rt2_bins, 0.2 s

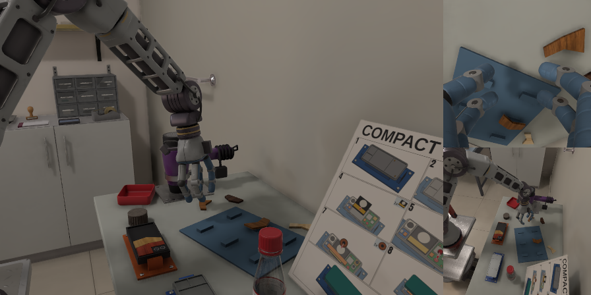R 791 218 73, 11 -12 -99, 68 73 -1, 48, tips 18 -32 146, 18 32 146, -18 32 146, -18 -32 146. Base. Camera 498 -600 436, 38 88 -27, 92 -40 -1

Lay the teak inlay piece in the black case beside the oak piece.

0 154 154 123 127 127 164 158 128 128 128 128 128 128 128 128 128 128 128 128 128 128 128
